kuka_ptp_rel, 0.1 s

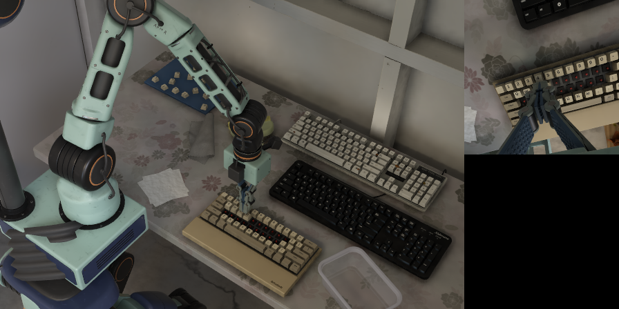R joints -4 27 -53 129 34 40 -72, 296 -244 57, 0 0 -100, -3 -100 0, 0. Torso joints 252. Base. Camera -599 -872 1332, 56 42 -71, 60 -80 0

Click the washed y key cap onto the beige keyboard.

PTP_REL {A1 -5.12, A2 -0.91, A3 -2.18, A4 0.41, A5 -0.88, A6 0.59, A7 7.45}
GRIP(23.0)
